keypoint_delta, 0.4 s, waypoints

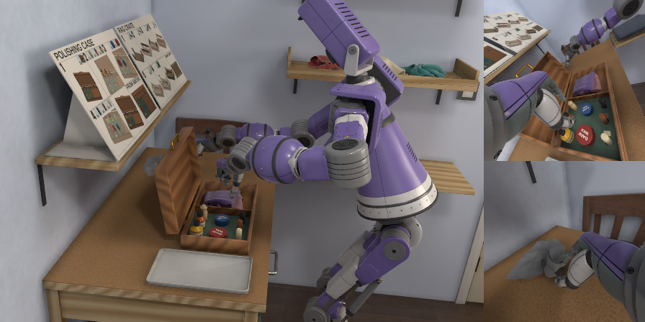R -184 782 1807, -63 74 -21, -31 1 95, 19, tips 15 23 124, 15 71 125, 6 43 74, -10 40 66. L -5 634 1267, -8 98 19, 37 21 -91, 24, tips 15 -19 124, 15 -75 125, 6 -43 74, -10 -40 66. Base. Camera 826, 2 39 92, 100 -5 0

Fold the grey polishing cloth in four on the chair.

R500507498496498507500498496t500502500i501497500m500500500r500500500 L500500500501501496498499504t500500500m500500500r500500500 B500500500
